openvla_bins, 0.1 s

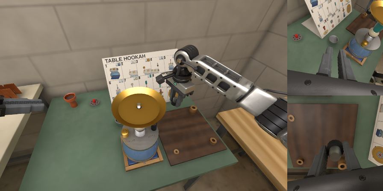R 138 25 561, 0 73 68, -48 -60 64, 31. L -290 27 350, 58 2 82, 71 49 -51, 13. Base. Head 0 43. Camera 559, 0 -73 -68

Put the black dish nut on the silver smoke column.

121 118 114 128 125 126 1 128 128 128 128 128 128 30 128 128 128 128 128
